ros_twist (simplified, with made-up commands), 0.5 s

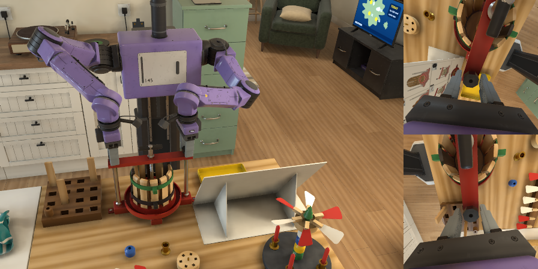R 522 -232 248, -1 0 -100, 99 11 -1, 42. L 526 18 247, -1 0 -100, -99 -11 1, 42. Base. Camera 1557 -207 1019, -80 22 -56, 24 97 3

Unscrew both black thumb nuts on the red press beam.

right_twist: {linear: {x: 0.000, y: 0.000, z: 0.000}, angular: {x: 0.00, y: 0.00, z: 0.00}}
right_gripper: {position: 0.007}
left_twist: {linear: {x: 0.000, y: -0.001, z: 0.000}, angular: {x: 0.00, y: 0.00, z: -0.01}}
left_gripper: {position: 0.004}
cmd_vel: {linear: {x: 0.000, y: 0.000}, angular: {z: 0.000}}
